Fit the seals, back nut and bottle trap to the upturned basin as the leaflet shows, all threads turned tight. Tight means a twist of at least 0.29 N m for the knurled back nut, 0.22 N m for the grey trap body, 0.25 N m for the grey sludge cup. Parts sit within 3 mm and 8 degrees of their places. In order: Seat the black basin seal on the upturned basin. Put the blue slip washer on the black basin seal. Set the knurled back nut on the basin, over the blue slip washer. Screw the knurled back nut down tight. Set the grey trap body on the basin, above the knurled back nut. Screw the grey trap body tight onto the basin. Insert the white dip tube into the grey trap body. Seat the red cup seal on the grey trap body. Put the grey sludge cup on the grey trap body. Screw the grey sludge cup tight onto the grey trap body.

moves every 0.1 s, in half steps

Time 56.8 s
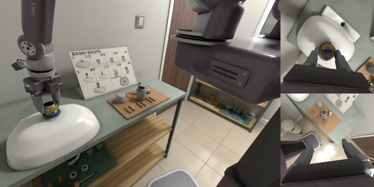C529 R582509423458590511493484598094e617401379 L416576352483598506539501592053e460459343

L498506500
L498506500
L498506500
L498504500
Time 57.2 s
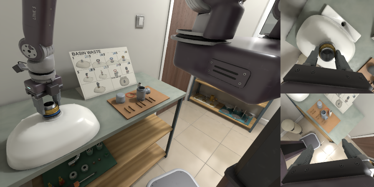C529 R582509423458590511493484598094e617401379 L416578352483598506539501592053e459461343

L498504500
L498504500
L498502500
L500498500
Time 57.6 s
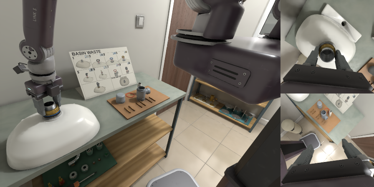C529 R582509423458590511493484598094e617401379 L416579352483598506539501592053e459461343

hold
hold
hold
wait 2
L498498500500500500515
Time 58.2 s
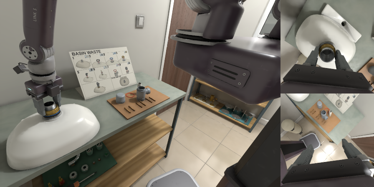C529 R582509423458590511493484598094e617401379 L416579352483598506540501592053e459461343

hold
hold
hold
hold
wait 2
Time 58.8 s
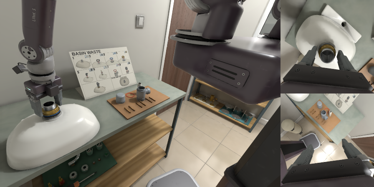C529 R582509423458590511493484598094e617401379 L415579352483598506540501592068e459461343

L502498500497500490500
L504498500493500478500
L504498498491500477500
L504498498491500480500
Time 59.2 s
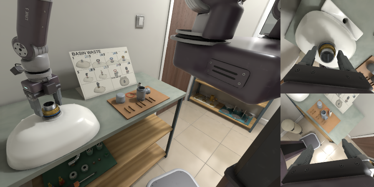C529 R582509423458590511493484598094e617401379 L416579352495600502540500592068e458464344

hold
hold
hold
hold
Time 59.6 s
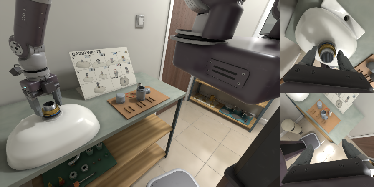C529 R582509423458590511493484598094e617401379 L416579352500600500540500592068e457465344

hold
hold
hold
L502498500500500500477
hold
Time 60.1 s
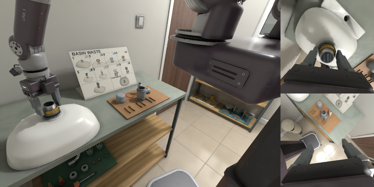C529 R582509423458590511493484598094e617401379 L416579352500600500540500592053e457465344

hold
hold
L502496498500524500500
L502498498500568500500
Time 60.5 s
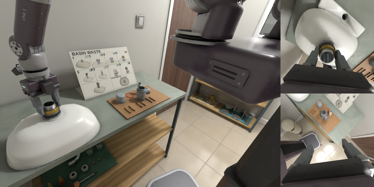C529 R582509424458590511493484598094e617401379 L416579352500600500552500585053e457465344

L502498498500600500500
L502498498500610500500
L500498496498612500500
L500498496498610500500
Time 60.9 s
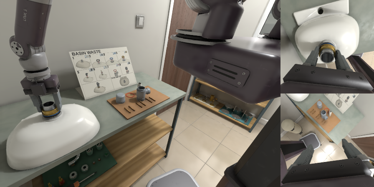C529 R582509424458590511493484599094e617401379 L416579352500600500598500520053e457466345

L498498496498610500500
L498498496500610502500
L496498494500610502500
L494498494498610502500
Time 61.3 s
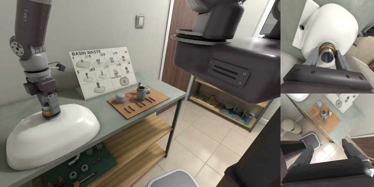C529 R582509424458590511493484599094e617401379 L417579352501600501582500442053e457466344

L494498496498612502500
L492498496498612502500
L492498496498612502500
L490498499498612502500
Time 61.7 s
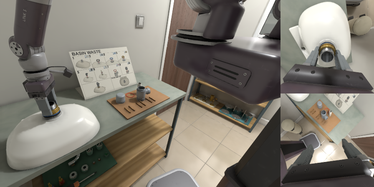C529 R582509423458590511493484598094e617401379 L417579352501600500512500401053e457466344

L494498500500612502490
L494498500500612504500
L494498500500612504500
L494498500500612502500
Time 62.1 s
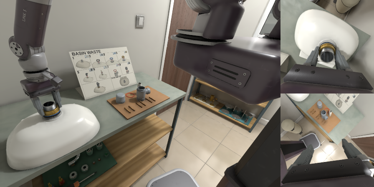C529 R582509423458590511493484598094e617401379 L417579352501600500434500425052e457466344

L494498502500610502500
L494498502500612502500
L494498502500610502500
L496498502500612502500
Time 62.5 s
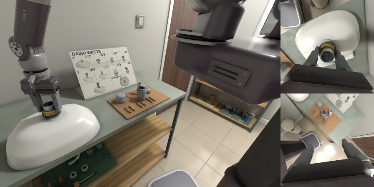C529 R582509423458590511493484598094e617401379 L417579351501600500400501497052e457466344

L496498502500612502500
L496498502500612502500
L496498502500610502500
L496498502500610502500
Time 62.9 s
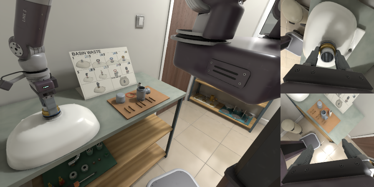C529 R582509423458590511493484598094e617401379 L417579352501600500431501572052e457466344

L496498502500612502500
L496498502500612502500
L496498502500588502500
L498498502500544502500
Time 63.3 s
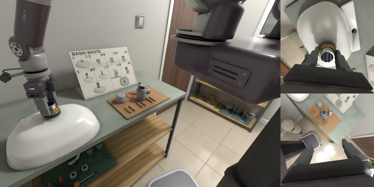C529 R582509423458590511493484598094e617401379 L416579352501600500493500600052e458466344

hold
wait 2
L502498500500500500500
hold
hold
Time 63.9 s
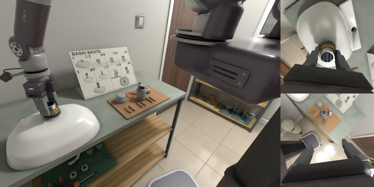C529 R582509423458590511493484598094e617401379 L416579352501600500494500600052e458466344

hold
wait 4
L502498500500500500513
hold
hold
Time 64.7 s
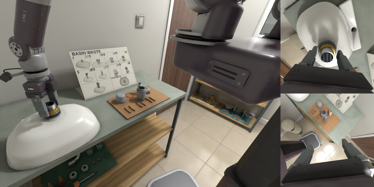C529 R582509423458590511493484598094e617401379 L416579352501600500494500600065e458466344

hold
L504496500500490502500
L500498500500450502500
L498498500500410500500
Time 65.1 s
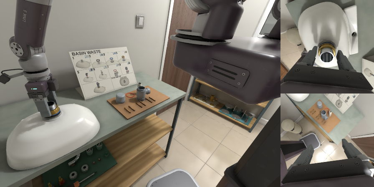C529 R582509423458590511493484598094e617401379 L416579352500600500470500595065e458466344

L498498500502394500500
L502498500502390500500
L502498500500388500500
L504498500500390500500
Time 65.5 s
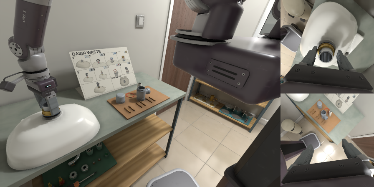C529 R582509423458590511493484598094e617401379 L416579352500600500409500541065e458467344

L504498500500390500500
L502496498500390500500
L502496498502392500500
L502498498502390500500
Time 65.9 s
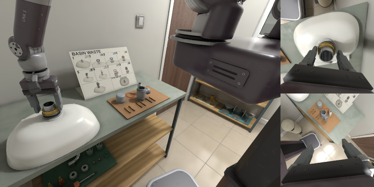C529 R582509423458590511493484598094e617401379 L416579352500600500408500461065e458466344

L502498500500390500500
L502498500500390500500
L502498500502390500500
L502498500502390500500
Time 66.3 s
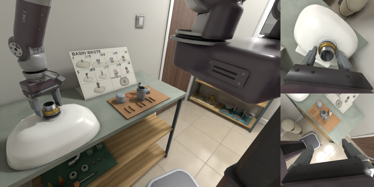C529 R582509423458590511493484598094e617401379 L416579352500600500467500406065e458467344

L502496500500390500500
L504496500500388500500
L502498500500388502500
L502498498502390502500
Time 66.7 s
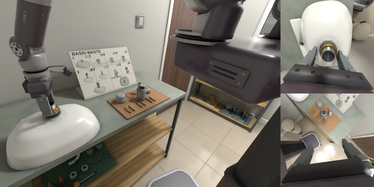C529 R582509423458590511493484598094e617401379 L416580352500600500548500412065e458467344

L502496498502392500500
L502496500502390500500
L502498500500390500500
L502498500500388500500
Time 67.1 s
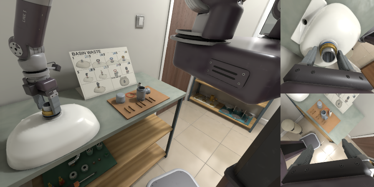C529 R582509423458590511493484598094e617401379 L416579352500600500597500476065e458467344

L502498500502390500500
L504498500502390502500
L504498498500390502500
L502496500500392500500
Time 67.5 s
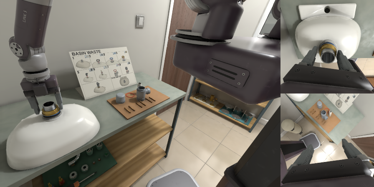C529 R582509423458590511493484598094e617401379 L416579352500600500583500555065e458467344

L502498500502390500500
L502498500502398500500
L502498498500440500500
hold
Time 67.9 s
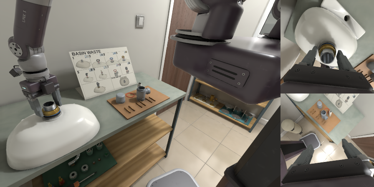C529 R582509423458590511493484598094e617401379 L416579352500600500539500592065e458467344

L504498500500498500500
hold
L502496500500500500479
hold
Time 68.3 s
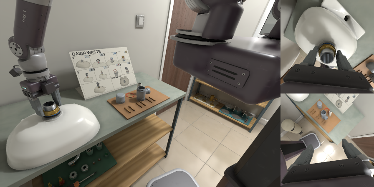C529 R582509423458590511493484598094e617401379 L416579352500600500539500592052e458467344

hold
hold
L502498498500512502500
L502498498500552502500
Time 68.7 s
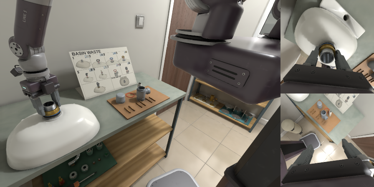C529 R582509423458590511493484598094e617401379 L416579352500600500547500588053e458467344

L502498498498590500500
L502498498498606500500
L502498498498610500500
L500498496500614502500
